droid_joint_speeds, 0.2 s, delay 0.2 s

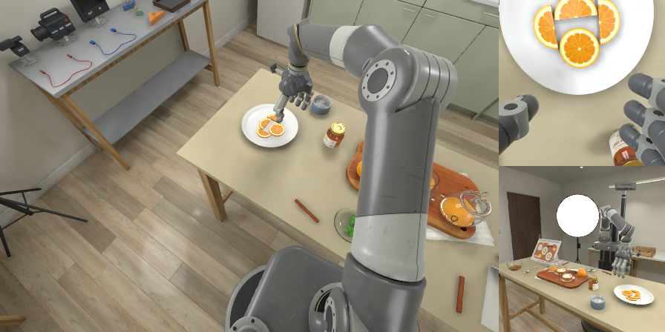R joints -18 51 24 70 -43 76 38, 640 353 160, 0 -1 -100, 96 -28 0, 88, tips 0 -57 176, 30 54 178, 0 55 178, -30 54 178. Torso joints 896. Base. Head 28 60. Camera 0 189 828, 45 24 -86, 47 -88 0

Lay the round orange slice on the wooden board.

[-0.14, 0.15, 0.01, -0.31, -0.10, 0.14, -0.11, 0.42, 0.000, 0.000, 0.000, 0.000, 0.000, 0.000, 0.000, 0.000, 0.000, 0.000, 0.000, 0.000, -0.005, 0.000, 0.000, 0.00, 0.00, 0.00]
